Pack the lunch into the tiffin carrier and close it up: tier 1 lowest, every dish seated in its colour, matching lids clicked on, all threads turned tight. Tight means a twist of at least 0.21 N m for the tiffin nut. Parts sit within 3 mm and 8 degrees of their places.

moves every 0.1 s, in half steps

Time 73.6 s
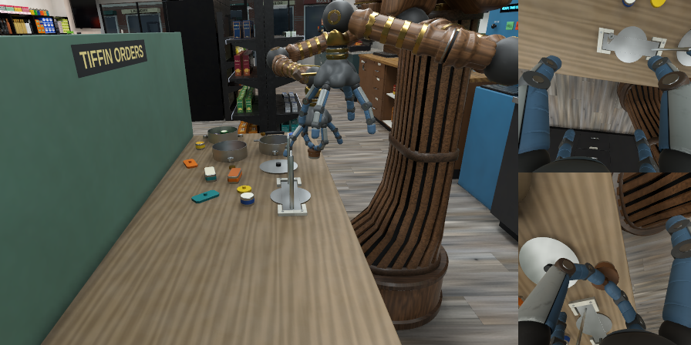C522 R549614584500600500548500412007t500486662i633500666m501513662r366500666e520532684 L551565497500600500421500562196t500610679i610500679m500390679r390500679e644523462

Ri504500497r495500496
Ri504500497r495500496
Ri504500497r496500497
hold
hold
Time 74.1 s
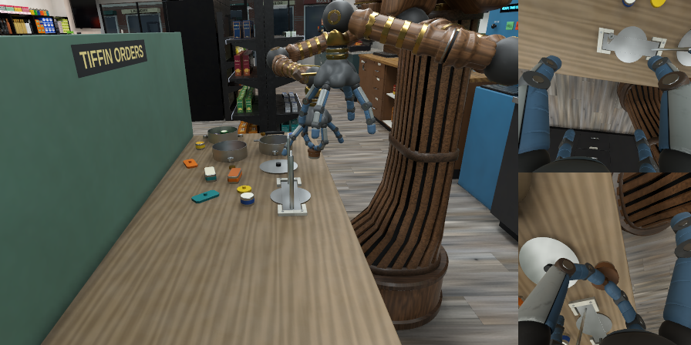C522 R549614584500600500548500412007t500486662i638500662m501513662r361500661e520532684 L551565497500600500421500562196t500610679i610500679m500390679r390500679e644523462

R491494521500512500500
R478490544500526500500
R464488569498540501500e499498573
R457484584500552500500e502498592
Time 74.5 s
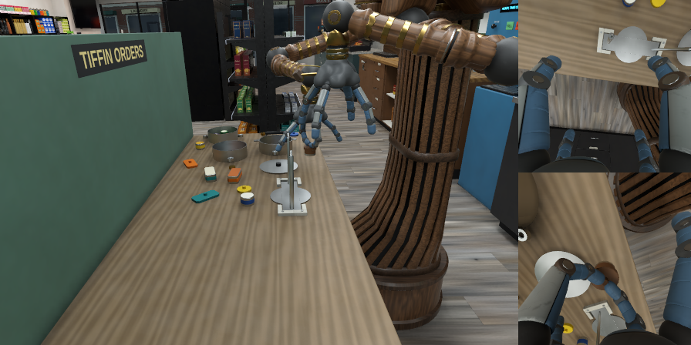C522 R545612590500600500536500407007t500486662i639500662m501513662r360500661e520532694 L551565497500600500421500562196t500610679i610500679m500390679r390500679e644523462

R449482595500558500500e508500604
R447482601500562500500e515502608
R447482604502564499500e521502607
R445482604502564499500e527500606
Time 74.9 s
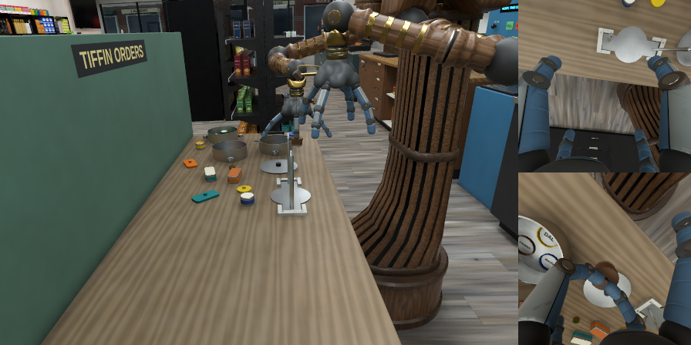C522 R532608614500600500484500401007t500486662i639500662m501513662r360500661e523532718 L551565498500600500421500562196t500610679i610500679m500390679r390500679e645523462

R444486603500562500500e533502600
R445492604500562500500e539502597
R447494604502562499500
R447498604502562499500
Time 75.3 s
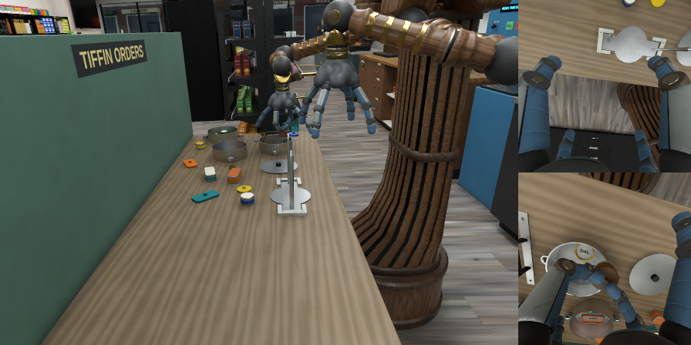C522 R520606637500600499440499420007t500486662i639500662m501513662r360500661e532533741 L551565497500600500421500562196t500610679i610500679m500390679r390500679e645523462

R450500597502560499500
R453500586501554502500
R464500569501542502500e530500543
R475500550503530501500
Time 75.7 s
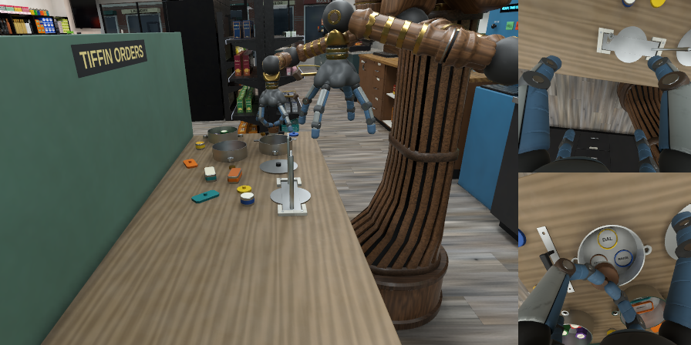C522 R510607656500600499413500450007t500486662i639500662m501513662r360500661e542535755 L551565498500600500421500562196t500610679i610500679m500390679r390500679e645523462

R487498527
R498498508500504500500
hold
hold
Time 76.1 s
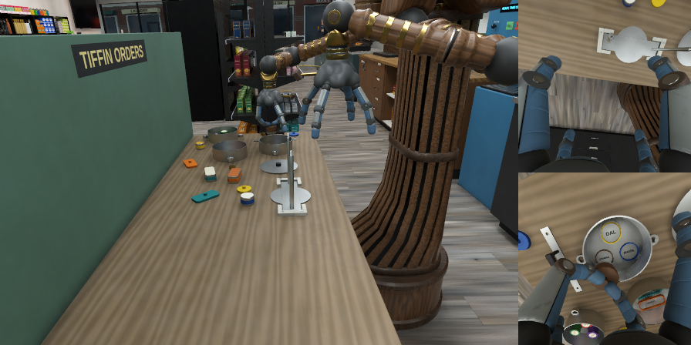C522 R508607659500600500410500457007t500486662i639500662m501513662r360500661e543535757 L551565497500600500421500562196t500610679i610500679m500390679r390500679e645523462

hold
hold
R503518501
R503538501
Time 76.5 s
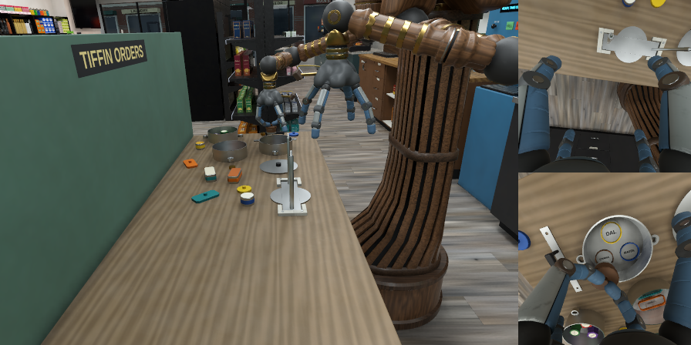C522 R508608659500600500410500457007t500486662i639500662m501513662r360500661e543536757 L551565497500600500421500562196t500610679i610500679m500390679r390500679e645523462

R503554501498500501500
R501558502e510528497
R502552504e507520496
R501538502
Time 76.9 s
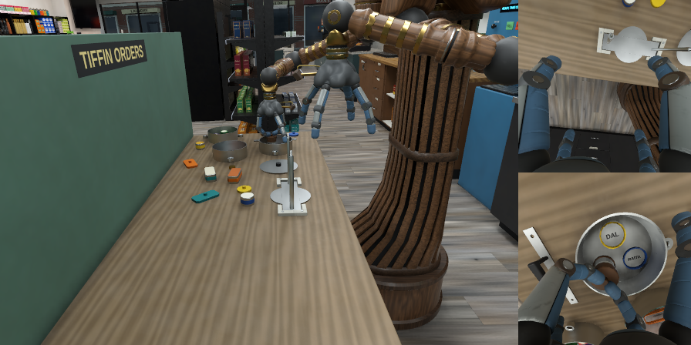C522 R508620659500600499410500457007t500486662i639500662m501513662r360500661e545542756 L551565497500600500421500562196t500610679i610500679m500390679r390500679e645523462

R503526501
R503518501
R503510501
hold
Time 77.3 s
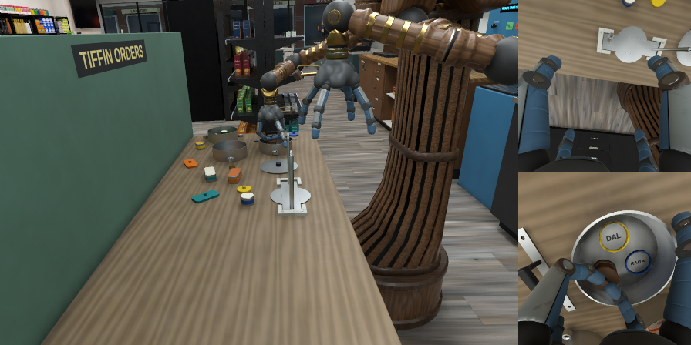C522 R508625659500600499410500457007t500486661i639500662m500513661r360500661e546544756 L551565497500600500421500562196t500610679i610500679m500390679r390500679e645523462

hold
Rt500503498i501500499m500494496
Rt500500501i500501500m500499500
Rt500499500i499500500m500501500
Rt500498500i499500500m500502500
Rt500497500m500502500
Ri501500500m500502500
Rt500498500m500502500
Rt500498500m500502500
hold
Rt500498501m500502501
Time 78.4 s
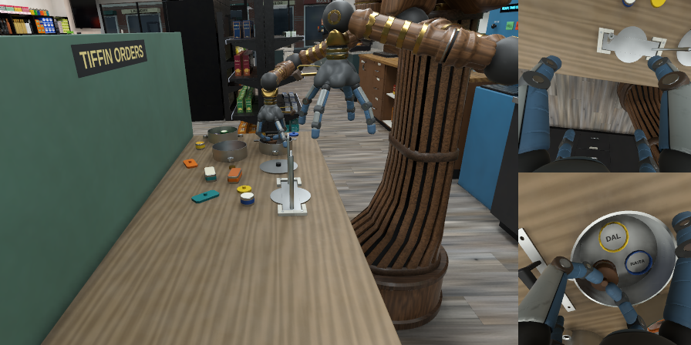C522 R508625659500600499410500457015t500482661i639500662m500517661r360500661e546544756 L551565497500600500421500562196t500610679i610500679m500390679r390500679e645523462

hold
hold
R502480504
R502460504
R506444508500498500500t500500501i503500498r497500499
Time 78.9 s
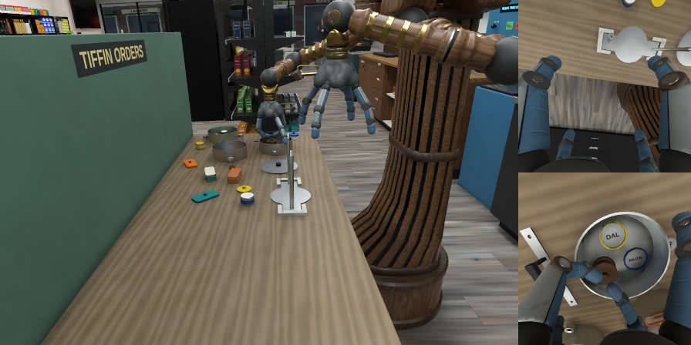C522 R508619659500600499410499456017t500481662i639500662m500518662r360500661e546543756 L551565497500600500421500562196t500610679i610500679m500390679r390500679e645523462

R511436517m500501501r498500500e498466517
R519438531500498500500r498500500e509466529
R528450544500496500500i502500499r497500498e522470541
R537472557499496498500e538480550
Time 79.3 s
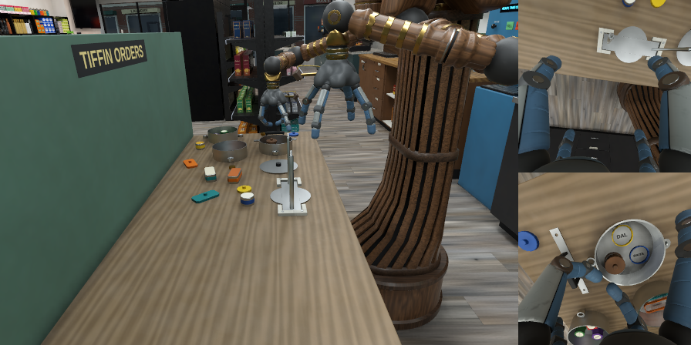C522 R513607667499600499411499454017t500481662i643500660m500518662r356500659e549536763 L551565497500600500421500562196t500610679i610500679m500390679r390500679e645523462

R543492568499496498500i502500499r498500498e553492556
R552506584502494499500i503500498e569496565
R558514596502492499500e584492573
R564518602502492499500e597488575
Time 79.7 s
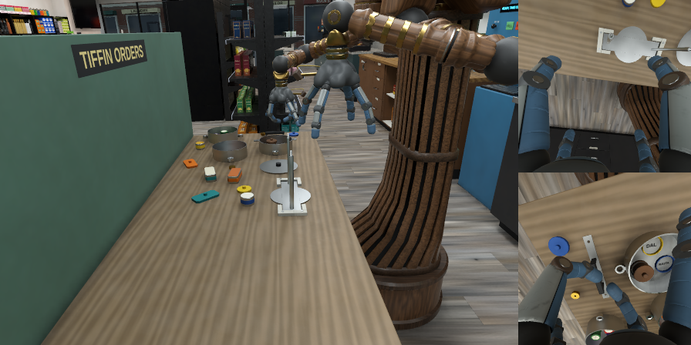C522 R524609685499600499414499450017t500481662i646500657m500518662r355500658e564534778 L551565497500600500421500562196t500610679i610500679m500390679r390500679e645523462

R564518602502492499500e604484571
R560516595500494500500e605484560
R553514585502494499500e594482549
R541512564e574486535
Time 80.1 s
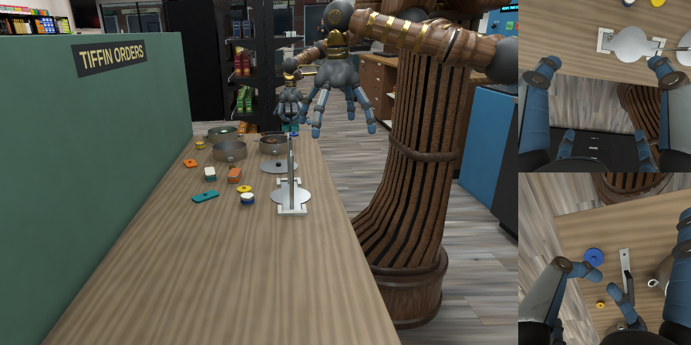C522 R537613705499600500416499445017t500481662i646500657m500518662r354500658e588530793 L551565498500600500421500562196t500610679i610500679m500390679r390500679e645523462

R529508546502498499500e551486523
R516504525
hold
hold
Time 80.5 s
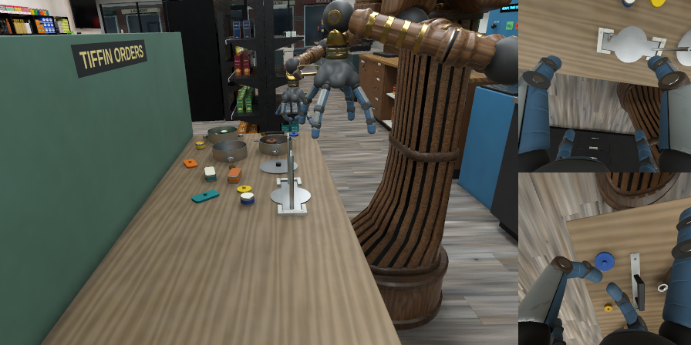C522 R539614709500600500417500445017t500481662i646500657m500518662r354500658e596528796 L551565498500600500421500562196t500610679i610500679m500390679r390500679e644523462

hold
hold
R503518501t500497500m500504500
R503538501
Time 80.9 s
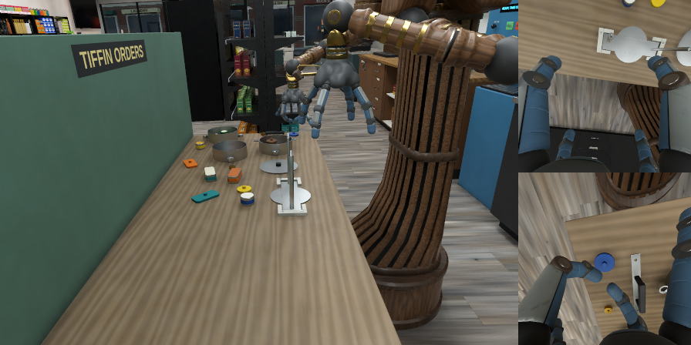C522 R539617709500600500416500445021t500480662i646500657m500520662r354500658e595529795 L551565497500600500421500562196t500610679i610500679m500390679r390500679e644523462

R501554502
R501558502
R502550499
R503538501
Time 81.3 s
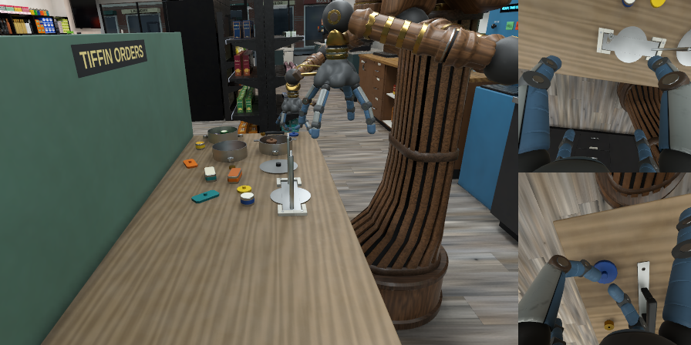C522 R539628709500600500417500445024t500479662i646500657m500522662r354500658e596536794 L551565498500600500421500562196t500610679i610500679m500390679r390500679e644523462

R503526501
R503518501
R501510502
hold
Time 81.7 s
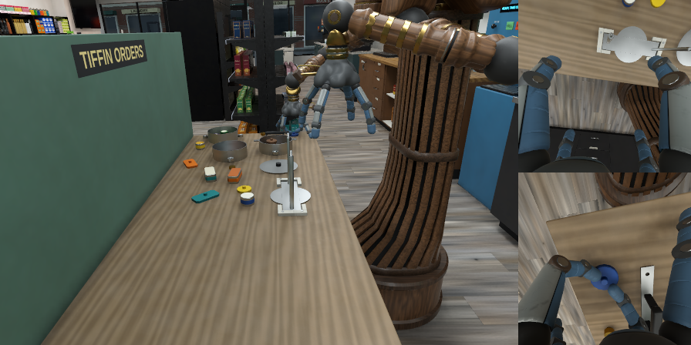C522 R539632709500600500416500445024t500478662i646500657m500522662r354500658e596539793 L551565497500600500421500562196t500610679i610500679m500390679r390500679e644523462

hold
hold
Rt500505500m500495500
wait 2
Rt500505500m500495500
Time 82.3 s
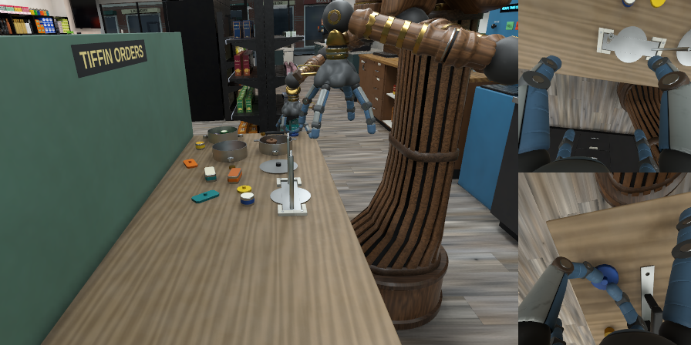C522 R539632709500600500416500445015t500483662i646500657m500518663r354500658e597539793 L551565497500600500421500562196t500610679i610500679m500390679r390500679e644523462

Rm500495500
Rt500505500m500495500
Rt500501499m500498498
Rt500503497i496500504m500494495r504500503
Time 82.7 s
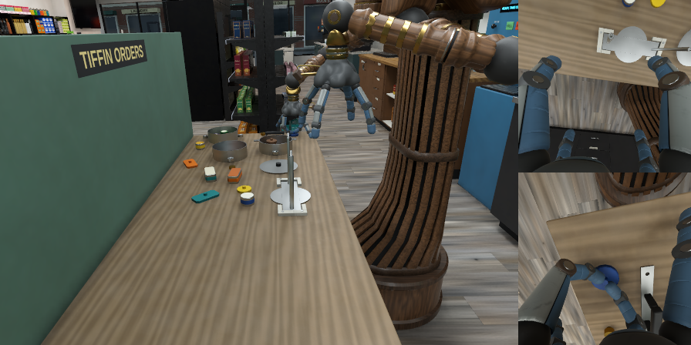C522 R539632709500600500416500445009t500487663i646500657m500515664r354500658e597539793 L551565497500600500421500562196t500610679i610500679m500390679r390500679e644523462

Rt500506495i493500506m500490492r508500506
Rt500507495i493500506m500489492r508500506
Rt500507495i492500506r508500506
Ri492500506r508500506
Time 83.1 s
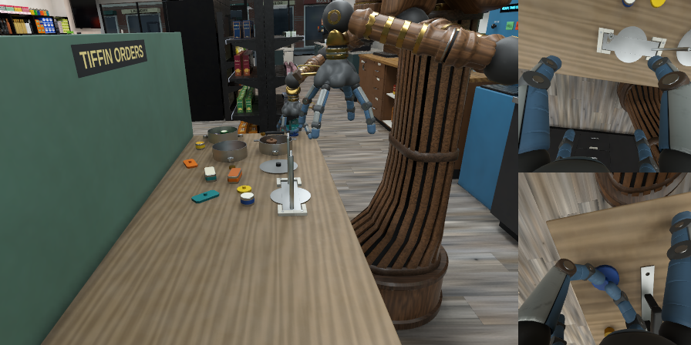C522 R539632709500600500416500445007t500487662i640500663m500514662r362500663e597539793 L551565498500600500421500562196t500610679i610500679m500390679r390500679e644523462

Ri492500506r508500505
Ri492500505r508500505
Ri492500505r508500505
R502488499i492500505r507500504
